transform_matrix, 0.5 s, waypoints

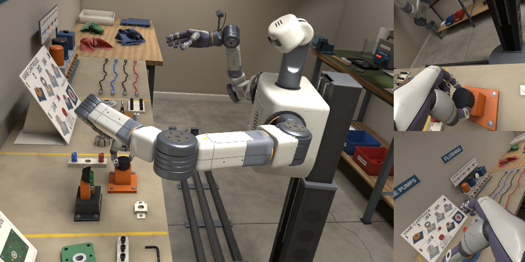R 427 -377 367, 80 49 -35, 54 -84 5, 96, tips 15 -12 123, 21 106 124, 4 106 125, -13 107 122, -28 104 102. L 540 101 90, 0 -1 -100, 65 76 -1, 24, tips 16 -20 124, 16 -72 125, 7 -45 63, -10 -43 56, -22 -42 51. Base. Camera 362 1142 724, -4 -90 -44, -99 -1 11
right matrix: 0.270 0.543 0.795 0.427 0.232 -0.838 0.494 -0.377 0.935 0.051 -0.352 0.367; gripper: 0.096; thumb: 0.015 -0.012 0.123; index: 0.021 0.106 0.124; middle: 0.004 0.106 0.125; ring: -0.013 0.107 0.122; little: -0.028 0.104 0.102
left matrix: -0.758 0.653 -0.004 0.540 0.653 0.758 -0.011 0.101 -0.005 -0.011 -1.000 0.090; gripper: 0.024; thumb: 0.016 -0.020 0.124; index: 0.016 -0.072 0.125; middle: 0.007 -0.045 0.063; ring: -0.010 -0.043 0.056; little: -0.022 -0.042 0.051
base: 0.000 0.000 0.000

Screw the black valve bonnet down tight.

right matrix: 0.269 0.544 0.795 0.427 0.232 -0.838 0.494 -0.377 0.935 0.051 -0.351 0.367
left matrix: -0.016 1.000 -0.002 0.541 1.000 0.016 -0.001 0.101 -0.001 -0.002 -1.000 0.089; gripper: 0.010; little: -0.021 -0.041 0.051
